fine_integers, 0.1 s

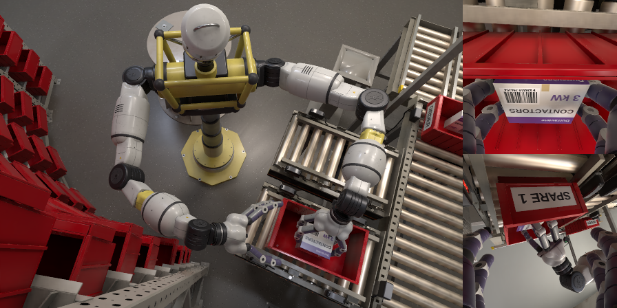R 827 225 1203, 2 89 -45, -96 14 25, 202, tips 30 -117 235, 29 117 235, -29 117 235, -29 -117 235. L 873 442 1066, 32 -16 -93, 47 89 0, 132, tips 30 81 235, 29 -77 235, -29 -77 235, -29 80 235. Camera 913 9 2365, -36 6 -93, 10 99 3
82681,22455,120326,-13266,18050,10950,20170,2966,-11676,23484,2948,11682,23454,-2948,11668,23459,-2948,-11660,23474,87323,44230,106562,6680,27049,-1194,13180,2970,8061,23478,2948,-7679,23467,-2948,-7701,23492,-2948,8040,23499

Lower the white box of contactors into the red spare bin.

82697,22443,120316,-13267,18052,10951,20121,2926,-11601,23499,2948,11634,23473,-2948,11634,23473,-2948,-11629,23470,87336,44237,106467,6654,27007,-1204,13555,2970,8374,23479,2948,-7988,23472,-2948,-8012,23498,-2948,8303,23504
